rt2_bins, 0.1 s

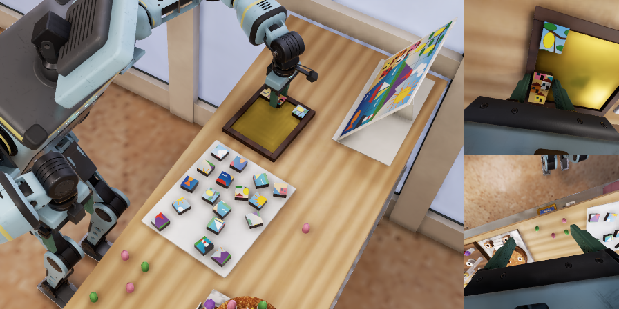R 357 -244 223, 0 0 -100, 0 100 0, 110. L 456 499 31, -1 -1 -100, -3 -100 1, 45. Base. Camera 1023 -700 1579, -29 50 -81, 82 57 5

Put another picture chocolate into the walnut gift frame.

0 128 128 128 128 128 128 0 128 128 128 128 128 128 139 128 128 128
